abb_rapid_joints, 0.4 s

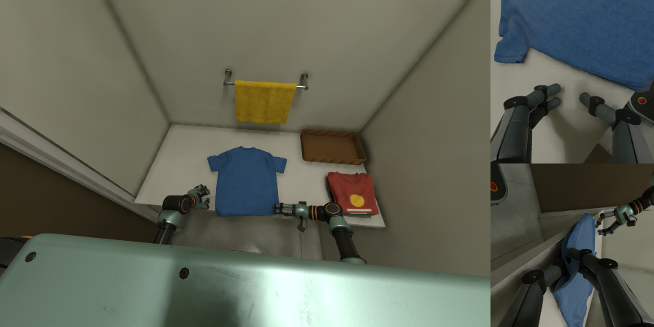R joints -10 12 79 79 -76 -106, 361 -116 39, 13 89 -44, 6 44 90, 0, tips 0 -6 146, 12 1 146, -12 6 148. L joints -21 6 105 18 -53 23, 409 225 21, 50 -18 -85, -80 -47 -37, 27, tips 0 19 142, 12 -25 146, -12 -25 147. Torso joints 842. Base. Head 5 57. Camera 117 4 791, 54 5 -84, 9 -100 0
T_ROB_R: MoveAbsJ [-9.6,12.1,79.3,79.5,-76.5,-106.0], vmax, fine, tool0;
T_ROB_R: g_MoveTo 0.0;
T_ROB_R: Set_thumb [0.0,-5.9,146.1];
T_ROB_R: Set_index [11.5,1.4,146.5];
T_ROB_R: Set_middle [-11.5,6.0,147.6];
T_ROB_L: MoveAbsJ [-21.2,6.4,104.8,17.8,-53.3,23.0], vmax, fine, tool0;
T_ROB_L: g_MoveTo 27.2;
T_ROB_L: Set_thumb [0.0,19.1,142.3];
T_ROB_L: Set_index [11.5,-25.0,146.5];
T_ROB_L: Set_middle [-11.5,-25.4,146.6];
Set_torso [842.3];
Set_base [0.0,0.0,0.0];
Set_head [5.0,57.0];

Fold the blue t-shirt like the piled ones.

T_ROB_R: MoveAbsJ [-9.3,12.0,79.2,79.2,-76.6,-105.7], vmax, fine, tool0;
T_ROB_R: Set_thumb [0.0,25.4,125.8];
T_ROB_R: Set_index [11.5,-21.4,132.8];
T_ROB_R: Set_middle [-11.5,-20.6,133.0];
T_ROB_L: MoveAbsJ [-9.8,5.2,94.6,14.8,-60.6,39.7], vmax, fine, tool0;
T_ROB_L: g_MoveTo 39.6;
T_ROB_L: Set_thumb [0.0,32.4,147.6];
T_ROB_L: Set_index [11.5,-25.7,146.2];
T_ROB_L: Set_middle [-11.5,-24.6,146.1];
Set_torso [841.2];
